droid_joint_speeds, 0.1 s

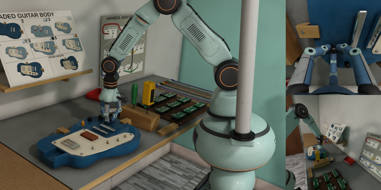R joints -5 34 108 -1 31 -30, 461 41 18, 0 1 -100, 82 58 0, 15, tips 0 -16 147, 14 8 147, -12 7 146. Torso joints 290. Base. Camera 53 1299 626, 19 -92 -34, -97 -23 7

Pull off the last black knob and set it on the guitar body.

[0.00, 0.03, -0.02, 0.00, 0.00, 0.00, 1.00, 0.000, 0.000, 0.000, 0.000, 0.000, 0.000, 0.000, 0.000, 0.000, 0.000, 0.000, 0.000, 0.00]
